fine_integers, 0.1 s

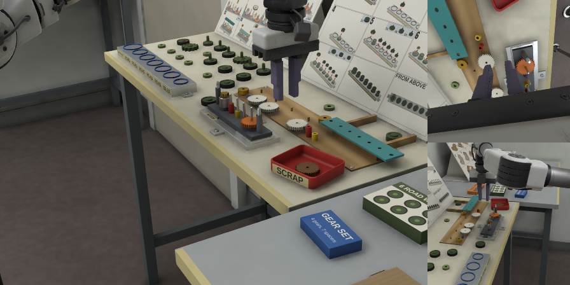R 762 -20 95, 0 0 -100, -96 -29 0, 22. Camera 479 -1052 508, 13 89 -43, 98 -17 -6
76215,-1997,9458,25165,-18724,2,2175

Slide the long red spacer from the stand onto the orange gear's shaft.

79675,-3121,7259,25195,-18749,30,2175
